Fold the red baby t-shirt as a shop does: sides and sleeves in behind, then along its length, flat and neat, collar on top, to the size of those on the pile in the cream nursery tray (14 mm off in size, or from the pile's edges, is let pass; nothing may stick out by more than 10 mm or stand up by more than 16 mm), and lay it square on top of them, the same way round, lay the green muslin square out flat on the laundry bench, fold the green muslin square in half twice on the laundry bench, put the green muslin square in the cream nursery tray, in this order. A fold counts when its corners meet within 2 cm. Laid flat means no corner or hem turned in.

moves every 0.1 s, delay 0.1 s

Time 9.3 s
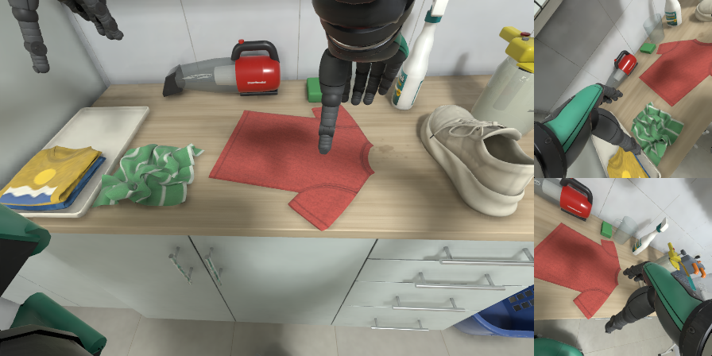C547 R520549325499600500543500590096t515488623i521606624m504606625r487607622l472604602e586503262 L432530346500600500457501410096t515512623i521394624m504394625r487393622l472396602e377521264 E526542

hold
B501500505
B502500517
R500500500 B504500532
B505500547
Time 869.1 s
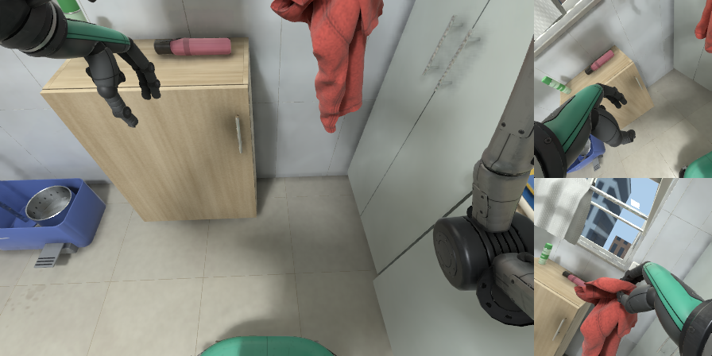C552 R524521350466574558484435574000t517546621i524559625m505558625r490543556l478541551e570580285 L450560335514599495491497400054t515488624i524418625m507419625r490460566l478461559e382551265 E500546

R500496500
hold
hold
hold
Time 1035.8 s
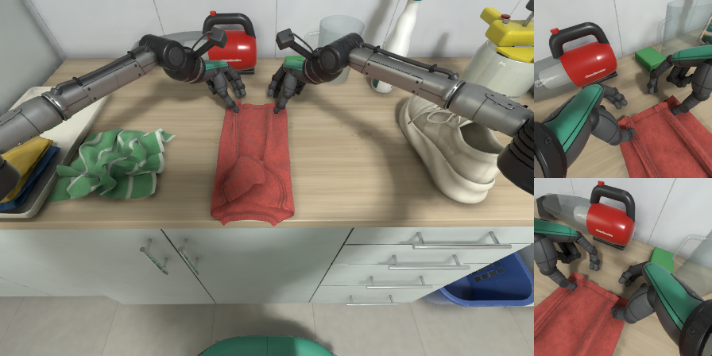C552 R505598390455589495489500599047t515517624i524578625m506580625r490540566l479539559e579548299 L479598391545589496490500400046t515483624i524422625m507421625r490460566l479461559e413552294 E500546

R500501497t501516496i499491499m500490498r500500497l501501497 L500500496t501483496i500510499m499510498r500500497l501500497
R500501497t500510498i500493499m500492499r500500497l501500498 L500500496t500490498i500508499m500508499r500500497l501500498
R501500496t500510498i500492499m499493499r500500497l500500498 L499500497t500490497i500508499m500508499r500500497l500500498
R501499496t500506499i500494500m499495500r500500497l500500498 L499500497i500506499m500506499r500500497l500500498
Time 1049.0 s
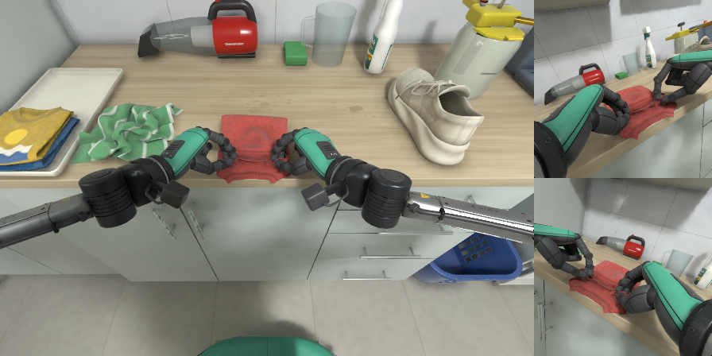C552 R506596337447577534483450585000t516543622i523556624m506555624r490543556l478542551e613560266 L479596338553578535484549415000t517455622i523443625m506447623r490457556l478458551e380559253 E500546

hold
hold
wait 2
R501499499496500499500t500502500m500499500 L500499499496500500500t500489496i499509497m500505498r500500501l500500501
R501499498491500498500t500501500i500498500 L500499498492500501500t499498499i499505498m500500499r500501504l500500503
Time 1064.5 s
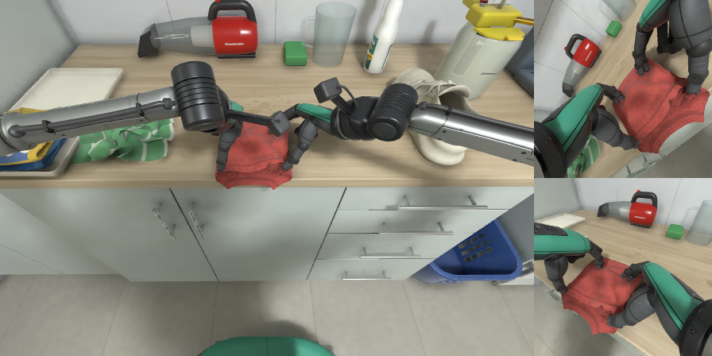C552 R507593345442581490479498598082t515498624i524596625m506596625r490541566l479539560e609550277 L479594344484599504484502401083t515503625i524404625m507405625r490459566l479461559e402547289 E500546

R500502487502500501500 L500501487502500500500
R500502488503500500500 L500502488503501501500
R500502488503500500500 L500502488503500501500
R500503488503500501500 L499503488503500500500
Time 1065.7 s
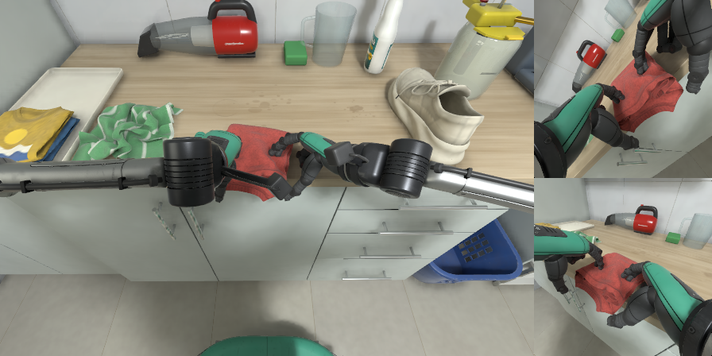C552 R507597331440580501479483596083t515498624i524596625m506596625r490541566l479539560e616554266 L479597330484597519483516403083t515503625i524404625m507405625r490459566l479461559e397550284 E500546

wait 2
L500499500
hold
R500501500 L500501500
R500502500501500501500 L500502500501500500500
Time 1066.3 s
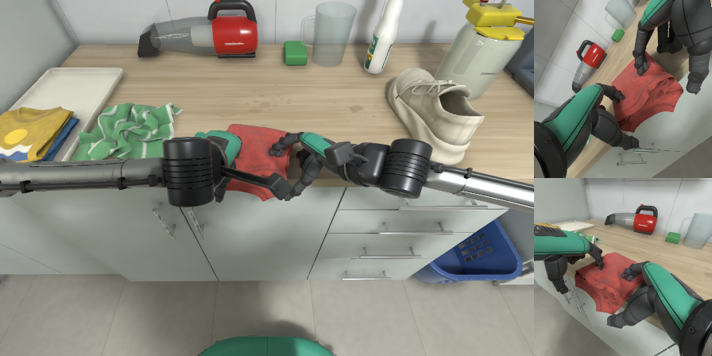C552 R507597331440580501479483596083t515498624i524596625m506596625r490541566l479539560e616553266 L479597330484597518483516403083t515503625i524404625m507405625r490459566l479461559e397550284 E500546

R500503500 L500503500502500500500
R500503500 L500503499
R500502499501500500500 L500503499501500500500
R500502500 L500503500501500500500
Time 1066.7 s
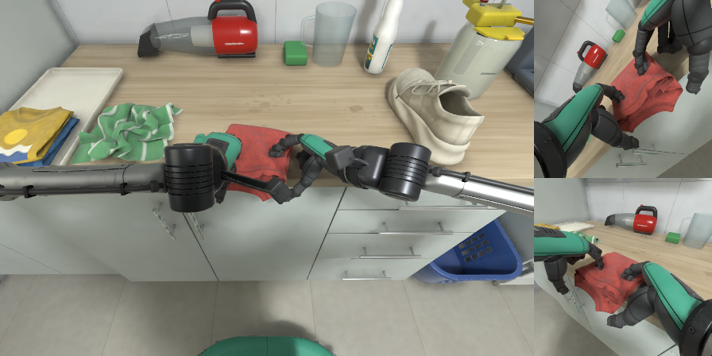C552 R507598331439579502479482596083t515498624i524596625m506596625r490541566l479539560e616554265 L479598330484597520483518403083t515503625i524404625m507405625r490459566l479461559e397551284 E500546

R500501502 L500502501501500500500
R500500504499500500500 Li500501500
R500500505498500499500 L500500502
R500500505 L500500503
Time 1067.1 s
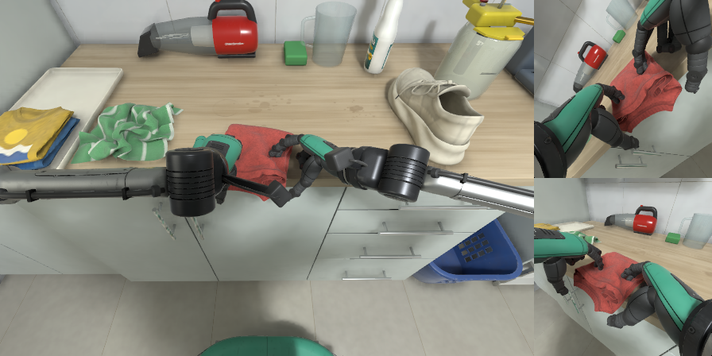C552 R507598332439579502479481596083t515498624i524596625m506596625r490541566l479539560e615555266 L479599331484596522483519403083t515503625i523404625m507405625r490459566l479461559e397551284 E500546

R500500505499500500500 L500500503
R500499505498500500500 L500500502499500500500i501500500
R500499506 L500500502
R500500506 L500500502
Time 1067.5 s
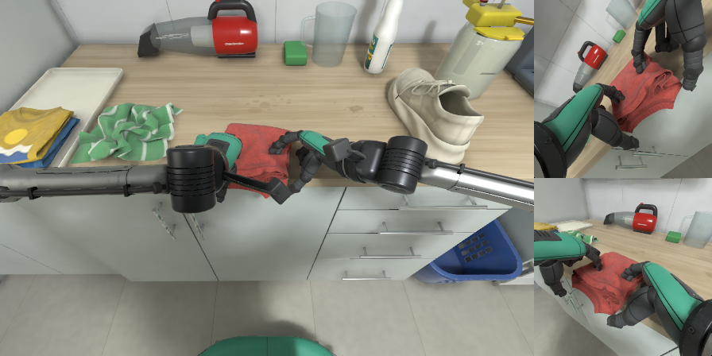C552 R507598334440580500479484596082t515498624i524596625m507595625r490541566l479539560e615554267 L479599332484597521483518403083t515503625i524405625m507405625r490459566l479461559e397551284 E500546

R500500505498500499500m499501500 L500500502
R500499505 L500500502
R500499505 L500500503
R500500505499500500500 L500500503499500500500
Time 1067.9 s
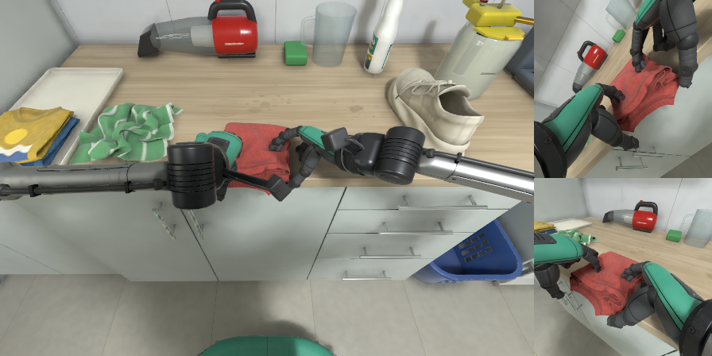C552 R507598336440580499479486597082t515498624i524596625m506596625r490541566l479539560e614553269 L479599332484597521483518403083t515503625i524404625m507405625r490459566l479461559e397551284 E500546

R500500506498500500500m500501500 L501500502i500499500
R500499506 L501500502i499499500
hold
hold
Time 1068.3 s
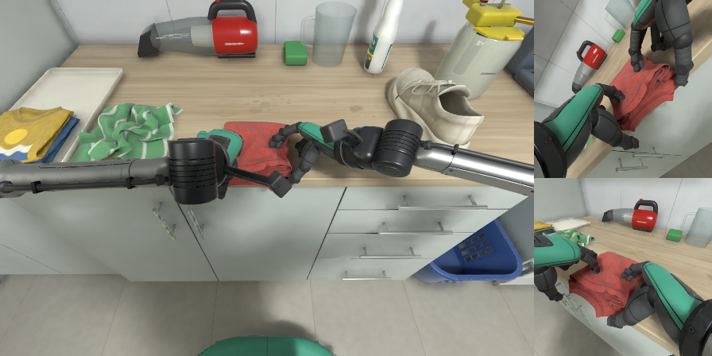C552 R507598338440580497478487597083t515498624i524596625m506596625r490541566l479539560e613553271 L479599334484597520483517403083t515503625i524404625m507405625r490459566l479461559e398551284 E500546

hold
L500495499
L499490499501500500500i500501500
Rm499501500 L499490499
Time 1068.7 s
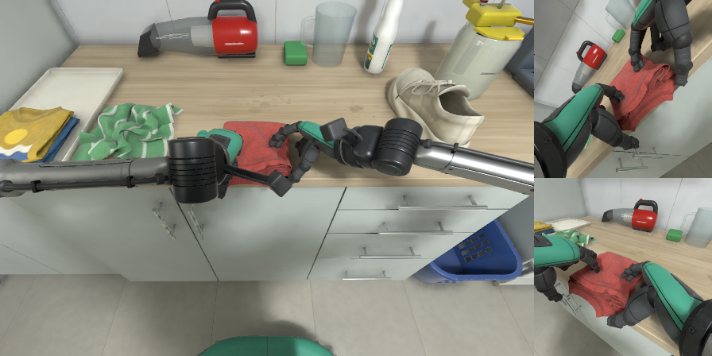C552 R507597339440580497478487597083t515498624i524596625m506596625r490541566l479539560e613553271 L479598333484597520483517403084t515503625i523403625m507405625r490459566l479461559e398551284 E500546

L500493498501500500500
L501497495501499501500
L501499493
Rm500501500 L501500493500499501500
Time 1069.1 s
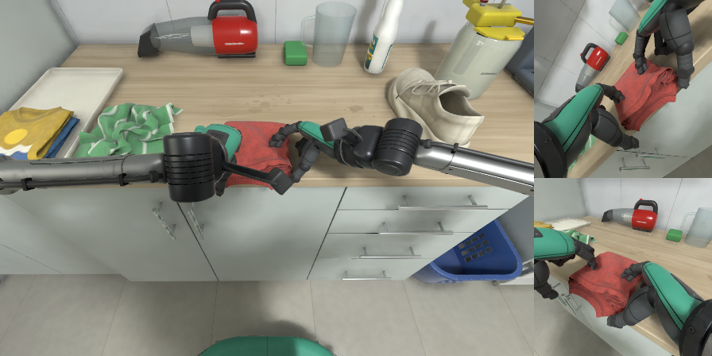C552 R507597339440580497478487597083t515498624i524596625m506596625r490541566l479539560e613553271 L479595332484596522484519403083t515503625i523404625m507405625r490459566l479461559e398550285 E500546

L500501494500498501500e502498503
L500502496
L500503498
L500504499
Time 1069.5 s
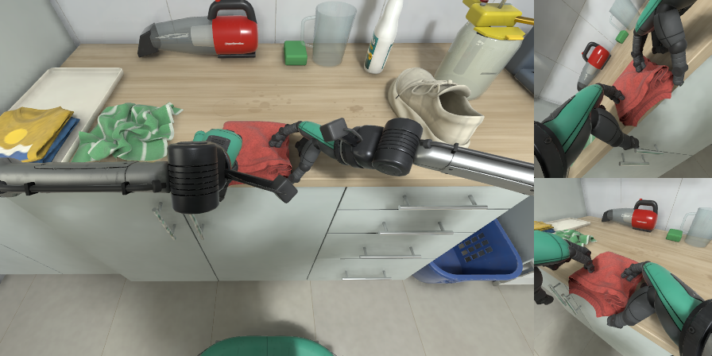C552 R507597339440580497478488597083t515498624i524596625m506596625r490541566l479539560e613553271 L479596330482596522485519403083t515503625i523404625m507405625r490459566l479461559e399550285 E500546

L500505500
L500507500
R500499500 L500507500
R500494500m500500501e501494501 L500504500
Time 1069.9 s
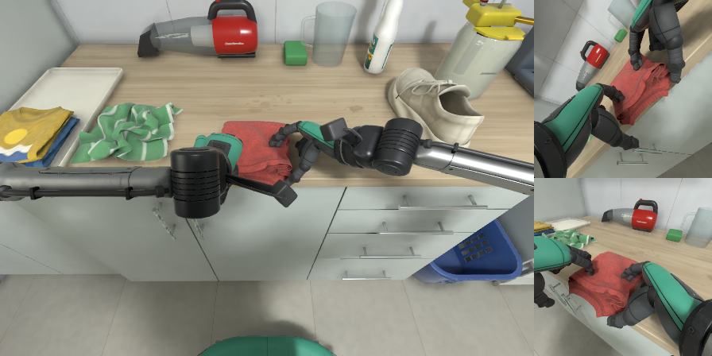C552 R507597339440580497479488597083t515498624i524596625m506596625r490541566l479539560e613553271 L479598329482596521485519403083t515503625i523404625m507405625r490459566l479461559e399551285 E500546

R499488500501500500500e502493501
R499487499502500500500m500499500e502496500
R499490497503500500500e502499498
R499494494503501501500 Li501500500
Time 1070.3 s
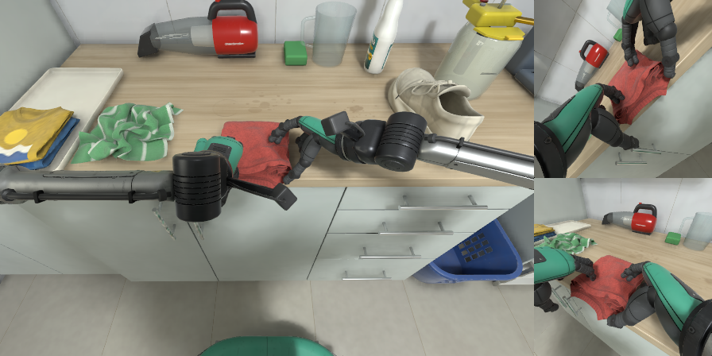C552 R507594338440580498479486597083t515498624i524596625m506596626r490541566l479539560e614551271 L479599329482596522485519403083t515503625i523404625m507404625r490459566l479461559e399552285 E500546

R499497490502501501500
R499499486
R499499485502501500500
R500500486
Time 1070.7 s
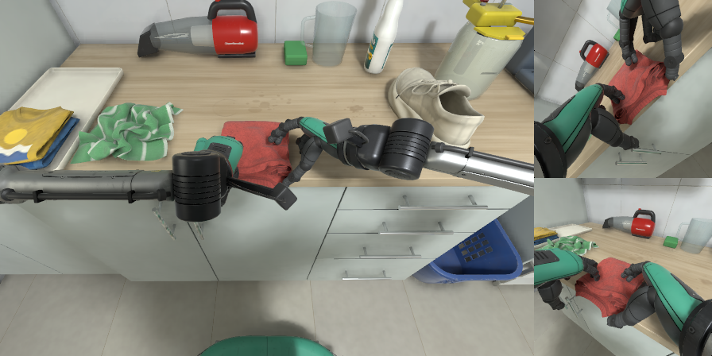C552 R507592334440580502480483596083t515498624i524596625m506596625r490541566l479539560e615551268 L479599329482596522485519403083t515503625i524404625m507404625r490459566l479461559e399552285 E500546

R500500489
R500501494500500501500
R499502498
R499504499
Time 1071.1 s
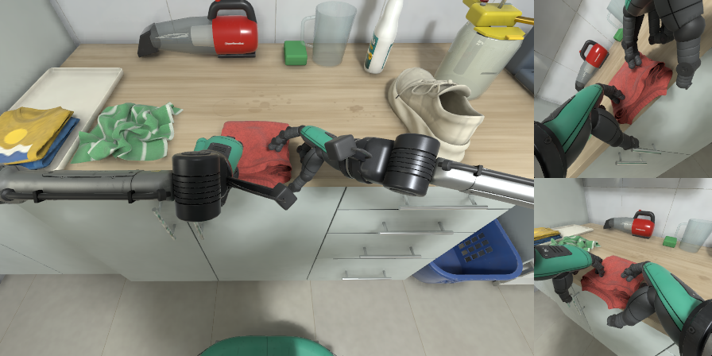C552 R507592330440580503481481596083t515498624i524596625m506596625r490541566l479539560e616552265 L479599329482596522485519403083t515503625i524404625m507404625r490459566l479461559e399552285 E500546

R500506499
R500507499 Li499500500
R500508499
R500510499
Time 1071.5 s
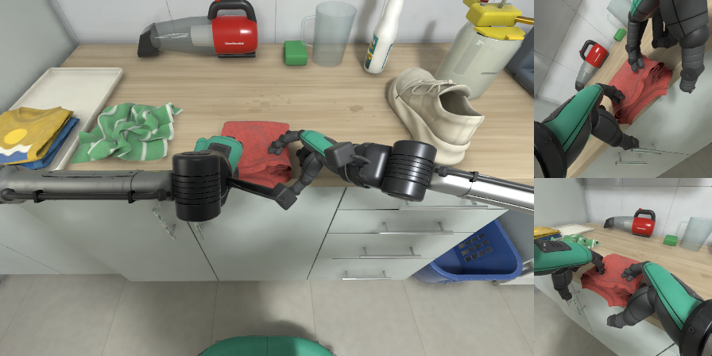C552 R507595330439579503481481596083t515498624i524596625m506596625r490541566l479539560e616553265 L479599329482596522485519403083t515503625i524404625m507404625r490459566l479461559e399552285 E500546

R500511500
R500507499502500500500 L500501499502500500500
R500503498504500500500 L500502498504500499500
R500502498505500501500 L500502497505500499500i501500501
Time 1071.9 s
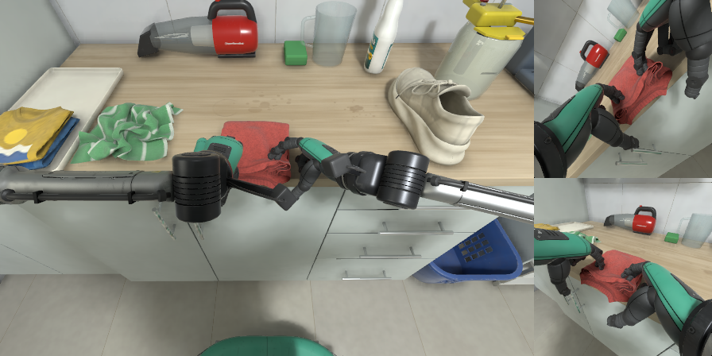C552 R506598329439579504481480596083t515498624i524596625m507596625r490541566l479539560e616556264 L479599329482596523485520403083t515503625i523404625m507404625r490459566l479461559e399552285 E500546

R500503498505500501500 L500502496505500499500
R500502498505500501500 L500502497505500499500
R500502498505500501500 L500502497505500499500i500501500
R500503498505500501500 L500502497505500499500
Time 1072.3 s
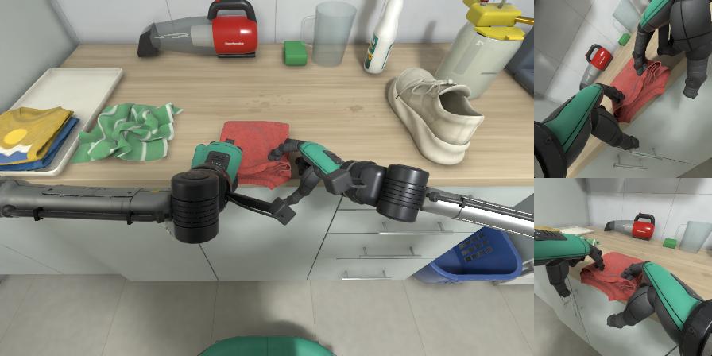C552 R506599329438578510481472594083t515498624i524596625m506597625r490541566l479539560e616558262 L479600328484594530486528405084t515503625i524403626m507404625r490459566l479461559e398554284 E500546

R500502498505500501500 L500503497504500499500
R500502497504500501500 L500503497504500499500
R500502498504500501500 L500502498505500500500
hold
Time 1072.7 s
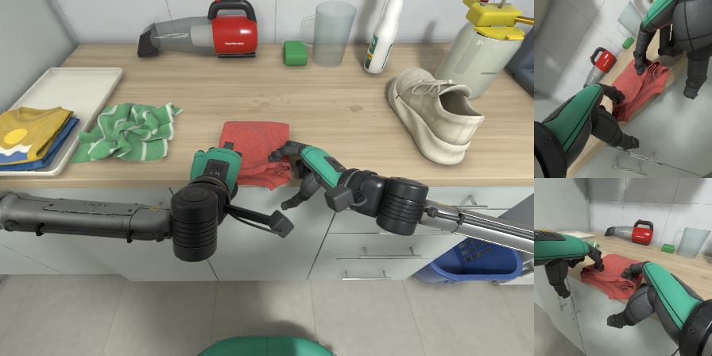C552 R507600328437576516481465592083t515498624i524596625m506597625r490541566l479539560e616561259 L479601328485592537486535407084t515503625i524404626m507404625r490459566l479461559e398555282 E500546

Rm500498500 Li500501499
R500500499
hold
R500500500m499498500
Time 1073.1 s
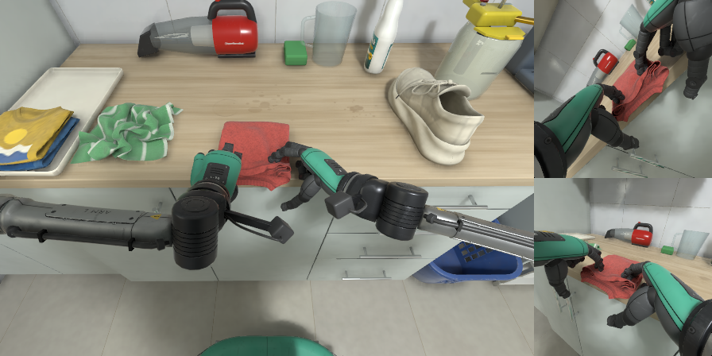C552 R507601328437575518482463591083t515498624i524596625m507596625r490541566l479539560e616562258 L479601327485591539486537408083t515503625i524404625m507404625r490459566l479461559e398556282 E500546

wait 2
Li500500501
R500501500503500501500 L500501500503500499500
R500503501507500502500 L500503501507500498500
R499505502509500502500e497512491 L500504501510500498500t500499500i500502500m500501500
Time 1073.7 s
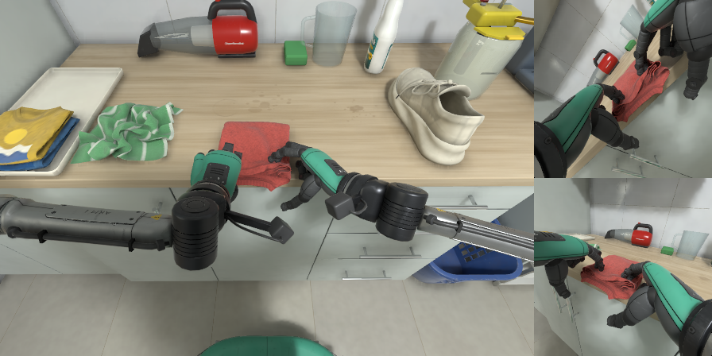C552 R507601328436575519482461590083t515498624i524596625m506596625r490541566l479539560e616562257 L479602328485590541486539409083t515503625i524404625m507404625r490459566l479461559e398556282 E500546

R499505502509500502500m500498501 L500504501510500499500t500493501i500504500m500504500r500500499l500500499
R499504502508500502500t500504500i500498500m500498500r500500499 L500504502509500499500t500499500i500499500m499500500r500500501l500501500
R500503502507500501500t500502500 L500503503508500499500t500494500i500502500m500503500r499500500l500500499e502503501
R500502502506500501500i500499500 L500502503507500499500t500502499r500500501l500500501
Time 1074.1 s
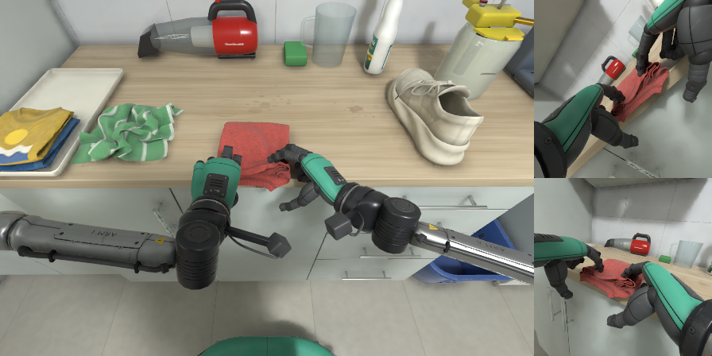C552 R506603330434570528483449585081t515499624i524595625m506594625r490541566l479539560e614568253 L479603329487584553487552415077t515499625i524406626m506407625r490460565l479461559e398559281 E500546

R499501502505500501500t500506500i500496500m500496500l500500499 L501501503505500499500t500501500i499500500m500501500
R499500503504500501500t500503500i500497500m500498500l500499500 L501500503505500499500t500495500i500503500m500504500r500500499l501500500
R499500503504500501500t500503500m500498500l501500500 L500500503505500499500t500498500i500502500m500502500r500501500l501500500
R499500503505500501500t500508500i500495500m500495500r500500499l500500499 L500500503505500499500t500497500i500504500m500505500
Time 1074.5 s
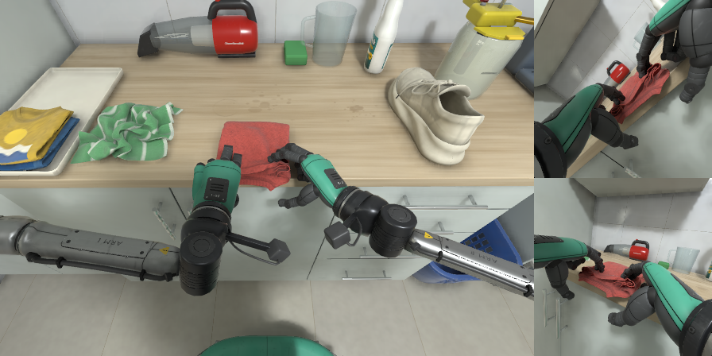C552 R506603331433566534483443580072t515504624i524592625m506591625r490541565l479539559e613573249 L480603330488579561488559420076t515499625i523407626m506408625r490460566l479461560e399560281 E500546

R499500503505500501500t500504500i500494500r500500501l500501500 L500500503505500499500t500498500i500504500m500505500r500500501
R499500503504500501500t500505500i500494500m500495500 L500499503505500499500t500497500i500504500m500505500
R500500503503501501500i500498500m500499500r500500501l500500501 L500499502i500504500m500505500
R500499502t500508500i500497500m500496500r500500499l500500499 L501499502t500497500i500504500m500505500
